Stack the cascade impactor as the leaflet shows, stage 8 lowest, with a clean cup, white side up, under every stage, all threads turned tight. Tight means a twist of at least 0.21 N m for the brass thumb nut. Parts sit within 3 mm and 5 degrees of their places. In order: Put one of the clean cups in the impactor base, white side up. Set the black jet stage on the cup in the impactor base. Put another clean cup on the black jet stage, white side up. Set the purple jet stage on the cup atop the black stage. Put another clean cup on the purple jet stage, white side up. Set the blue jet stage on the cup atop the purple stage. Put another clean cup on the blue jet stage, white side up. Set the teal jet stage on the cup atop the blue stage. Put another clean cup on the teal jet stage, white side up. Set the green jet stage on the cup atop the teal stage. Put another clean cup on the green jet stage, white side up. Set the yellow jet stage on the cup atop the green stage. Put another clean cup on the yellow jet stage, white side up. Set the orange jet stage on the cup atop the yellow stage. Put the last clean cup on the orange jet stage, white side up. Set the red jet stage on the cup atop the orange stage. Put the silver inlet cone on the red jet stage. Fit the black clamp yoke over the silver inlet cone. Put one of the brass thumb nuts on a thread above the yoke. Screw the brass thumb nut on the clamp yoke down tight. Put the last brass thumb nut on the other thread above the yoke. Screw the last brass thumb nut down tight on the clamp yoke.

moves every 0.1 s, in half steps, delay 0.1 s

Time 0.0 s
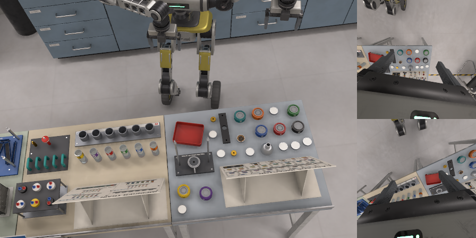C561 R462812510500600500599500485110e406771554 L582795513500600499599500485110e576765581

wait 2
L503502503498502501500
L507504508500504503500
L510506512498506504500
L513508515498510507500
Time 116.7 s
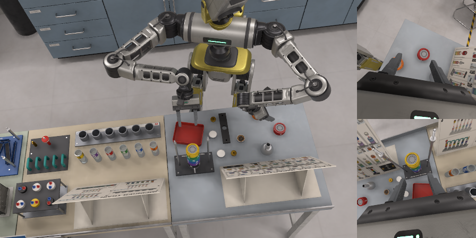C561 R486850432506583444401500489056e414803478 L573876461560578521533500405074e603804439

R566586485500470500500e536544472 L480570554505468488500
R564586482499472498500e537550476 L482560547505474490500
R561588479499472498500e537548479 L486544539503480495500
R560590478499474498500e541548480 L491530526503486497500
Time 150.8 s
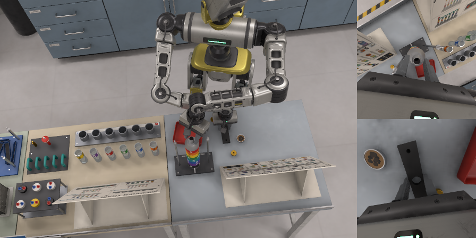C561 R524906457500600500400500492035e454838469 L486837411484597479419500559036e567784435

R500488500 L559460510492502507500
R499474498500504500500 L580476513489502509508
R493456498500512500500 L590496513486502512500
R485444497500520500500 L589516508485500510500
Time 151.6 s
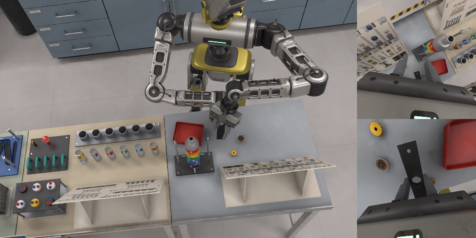C561 R518889455500600499402500519035e446832467 L517838413470587461420500560044e607789441

R464444486501544502500 L547580475488502508500
R462442483500544500500e466474500 L543582479491500505500
R459436480500544500500 L537578484495500504500
R458428476500542500500 L531570490497500503500
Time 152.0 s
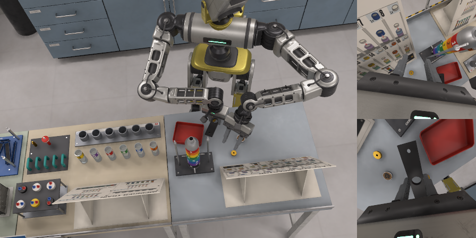C561 R510876452500600499413500550035e439827468 L527855408466582455421500561044e616799446

R457422471500542500500e466442495 L523556493
R456420467500542500500e464420492 L515538495
R456420461500544500500e469422495 L507518496
R461424457503544500500e477436498
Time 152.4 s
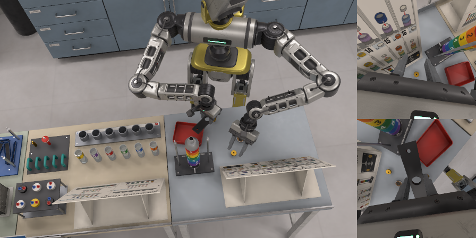C561 R501860445500600499433501575035e432813466 L531866407465582454421500561044e618803448

R465430456500544500500e486438499
R467436455500542500500e486440502
R465440451500542500500e490444501
R464446446500542500500e498446501
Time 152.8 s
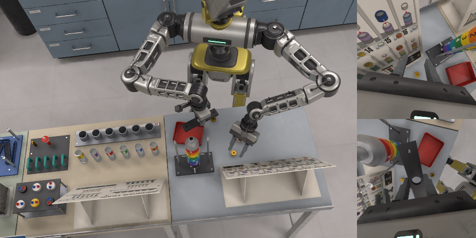C561 R493845436500600500461500592035e429801467 L531866407465582454421500561044e618804448

R466452445500540500500e501454502 Le497496500
R470458449498534501500
R476470460498526501500
R482484473500518500500
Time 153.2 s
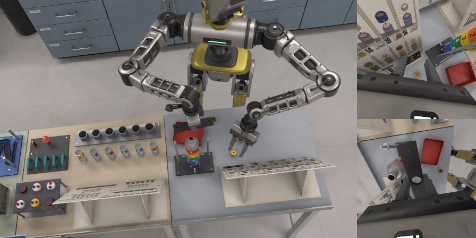C561 R487835424500600500487500599035e430793466 L531866407465582454421500561044e618803447

R491490487
hold
hold
hold
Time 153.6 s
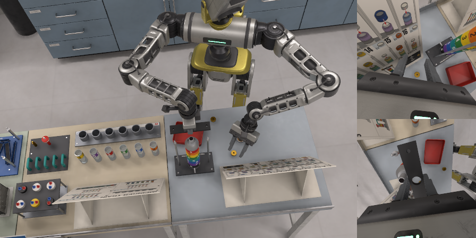C561 R485833422500600500493500600035e430793466 L531866407465582454421500561044e618803447

R500500484
R501500470498500501500
R503502461500500503500
R503502458
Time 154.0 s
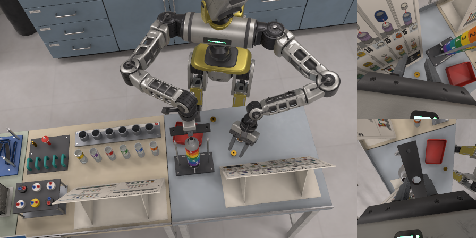C561 R485833418499600500493500600035e433792465 L531866407465582454421500561044e618803447

R503504466
R502506477498500501500
R501508489
R500510497
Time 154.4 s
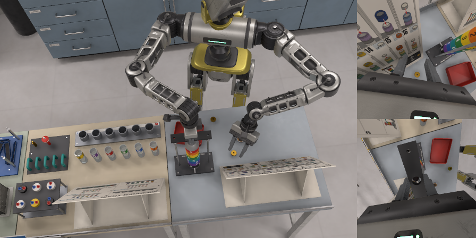C561 R486834411498600500493500600035e438792463 L531866407465582454421500561044e618803447

R499510498
R497510500
R500508500
R500508500
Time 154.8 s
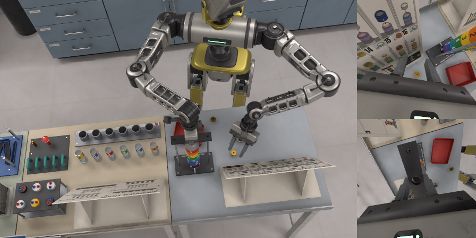C561 R485836411498600500493500600035e437793463 L531866407465582454421500561044e618803447

hold
R500502500
hold
hold
R500506500
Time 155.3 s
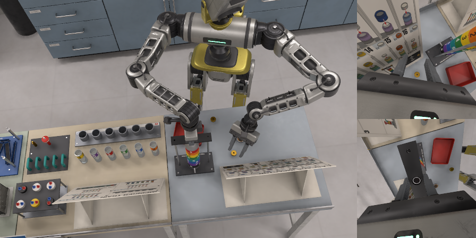C561 R486837411498600500493500600035e437794463 L531866407465582454421500561044e618803447

R500514500
R500518500
R500518500
R500514500
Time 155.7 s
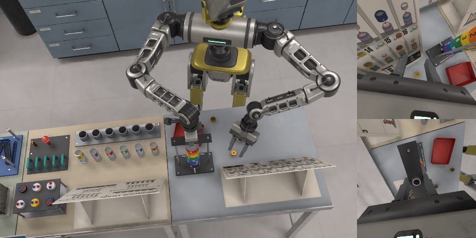C561 R486840411498600500493500600035e437795463 L531866407465582454421500561044e618803447

R502510499500500500515
R502506499
hold
hold
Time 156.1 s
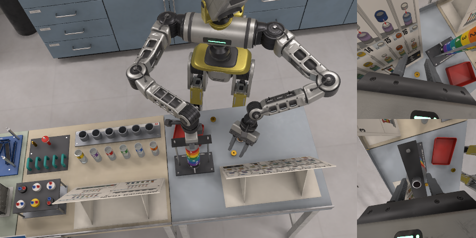C561 R486842411498600500493500600050e437796463 L531866407465582454421500561044e618803447

L500502500
L501508504500494500500
L501514507503486500500
L499516508506474498500
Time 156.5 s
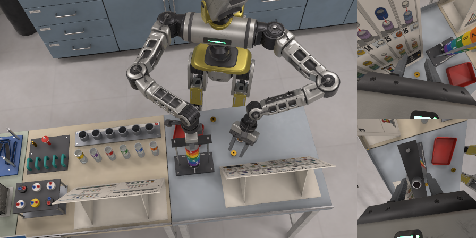C561 R486842411498600500493500600050e437796463 L531868407467582453418500557044e618804447

L501516507507462496500
L502516509509450495500
L502516509512440495500
L502516509513436497500
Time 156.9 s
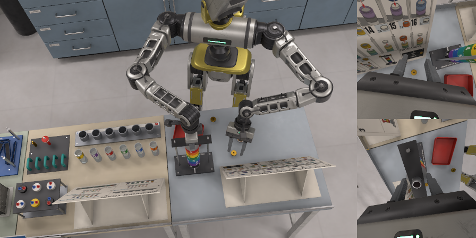C561 R486842411498600500493500600050e437796463 L531871409487586451403499525044e609807442

L502516509513436497500
L502516509513436500500
L502516509514436501500
L502516509513436502500
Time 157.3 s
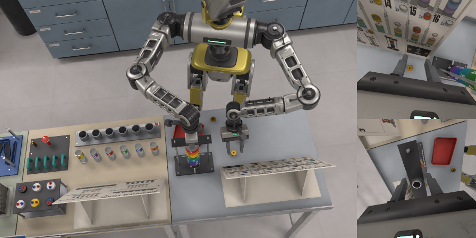C561 R486842411498600500493500600050e437796463 L532874411509591459403500477044e598812438

R500498500 L499516508511436504500e464514492
R498488501500498500500 L501516510511436507500
R500476503500494500500 L501516510511436507500
R507466508500480500500 L501518510509438508500
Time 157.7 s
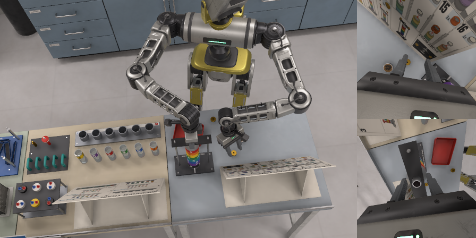C561 R486840411498600499491500600050e437795463 L532878413521594475424500435044e591816437

R510462515500464500500 L501518510508438509500
R513470521500450500500 L501520510508436509500
R514478525500440500494 L501520510506436510500
R516488528501434502500 L502520511503436510500
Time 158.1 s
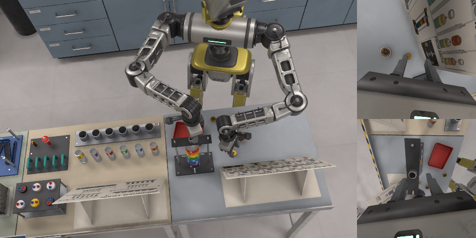C561 R488833415498600499457500591044e436792463 L532882415523597491462500407044e589821438

R518496530501432502500 L503520510502436511500
R516502531500434500500 L502522511502436511500e512516508
R516506534500434500500 L502522511501436510500
R516508537500434500500 L502522511498436510500
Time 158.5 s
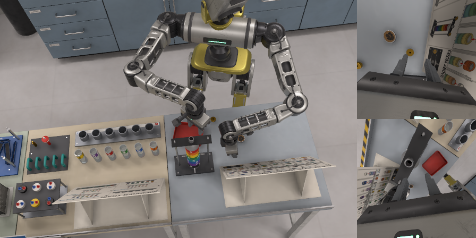C561 R492833422498600498419500559044e434792464 L533887418517599501509500400044e592825440

R516512537502434499500 L502522511498436513500
R517516538502434499500 L502524511496436511500
R517520541500432500500 L502526511495436510500
R517522544501432502500 L500526513494436508500
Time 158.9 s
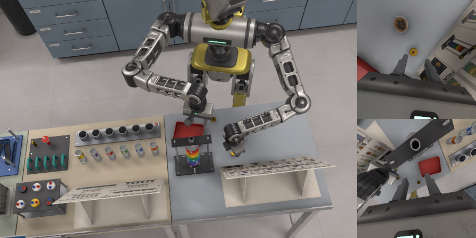C561 R495836431500600498401500513044e432795465 L533892420507600504554500416044e596830443

R515526545501434502500 L502526511494436508500
R515530545502434499500 L501524510494442508500
R515534545502434499500 L502522509494450505500
R516538547501434502500 L500516506495464504500
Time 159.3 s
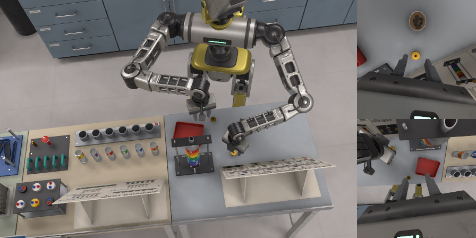C561 R498843441501600498407500464044e431799466 L533897422501600501584500446044e600835447

R519542547500434500500 L500512503497476503500
R518542545500434500500 L500506503498488501500
R515544545500434500500 L501502502500496500500
R517548544500434500500 L500500500
